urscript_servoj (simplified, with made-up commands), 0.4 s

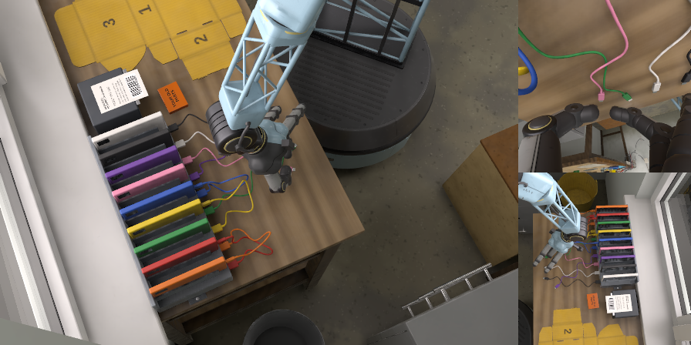R joints 1 56 -12 107 -136 -45 -65, 604 -12 776, -23 37 -90, -94 -32 11, 16, tips 0 -21 158, 30 125 157, 0 18 160, -30 125 157. Torso joints 562. Camera 1074 107 2052, -31 -13 -94, -38 92 0
servoj([0.0100, 0.9824, -0.2175, 1.8604, -2.3819, -0.7918, -1.1369])
rq_move(229)
set_thumb([0.000, -0.021, 0.158])
set_index([0.030, 0.125, 0.157])
set_middle([0.000, 0.018, 0.160])
set_ring([-0.030, 0.125, 0.157])
set_torso([0.562])

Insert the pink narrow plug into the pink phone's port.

servoj([0.1033, 1.1043, -0.1681, 1.6886, -2.4562, -1.0417, -1.2247])
rq_move(230)
